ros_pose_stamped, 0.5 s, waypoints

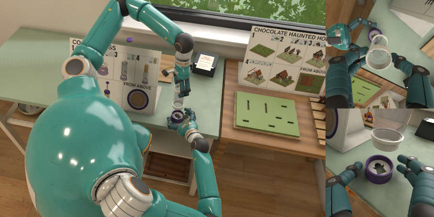R 402 128 26, 12 94 -33, 98 -7 16, 72, tips 0 -45 145, 12 44 146, -12 44 146. L 412 156 173, 1 -1 -100, 11 99 -1, 41, tips 0 29 145, 12 -29 146, -12 -29 146. Base. Camera 6 -465 954, 29 55 -78, 90 -44 3
right_pose: {position: {x: 0.4015, y: 0.1281, z: 0.0255}, orientation: {x: -0.563, y: -0.590, z: -0.466, w: 0.344}}
right_gripper: {position: 0.0717}
right_thumb: {thumb_x: 0.0000, thumb_y: -0.0450, thumb_z: 0.1453}
right_index: {index_x: 0.0115, index_y: 0.0437, index_z: 0.1463}
right_middle: {middle_x: -0.0115, middle_y: 0.0438, middle_z: 0.1465}
left_pose: {position: {x: 0.4115, y: 0.1559, z: 0.1733}, orientation: {x: 0.056, y: 0.998, z: -0.006, w: 0.004}}
left_gripper: {position: 0.0408}
left_thumb: {thumb_x: 0.0000, thumb_y: 0.0287, thumb_z: 0.1451}
left_index: {index_x: 0.0115, index_y: -0.0294, index_z: 0.1464}
left_middle: {middle_x: -0.0115, middle_y: -0.0292, middle_z: 0.1465}
base: {forward: 0.0000, left: 0.0000, turn_left: 0.000}

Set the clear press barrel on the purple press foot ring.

right_pose: {position: {x: 0.4007, y: 0.1273, z: 0.0263}, orientation: {x: -0.563, y: -0.590, z: -0.466, w: 0.345}}
right_gripper: {position: 0.0449}
right_thumb: {thumb_x: 0.0000, thumb_y: -0.0254, thumb_z: 0.1459}
right_index: {index_x: 0.0115, index_y: 0.0537, index_z: 0.1463}
right_middle: {middle_x: -0.0115, middle_y: 0.0282, middle_z: 0.1465}
left_pose: {position: {x: 0.4109, y: 0.1562, z: 0.1739}, orientation: {x: 0.060, y: 0.998, z: -0.004, w: 0.004}}
left_gripper: {position: 0.0266}
left_thumb: {thumb_x: 0.0000, thumb_y: 0.0029, thumb_z: 0.1357}
left_index: {index_x: 0.0115, index_y: -0.0077, index_z: 0.1405}
left_middle: {middle_x: -0.0115, middle_y: -0.0075, middle_z: 0.1406}
base: {forward: -0.0002, left: 0.0000, turn_left: 0.000}
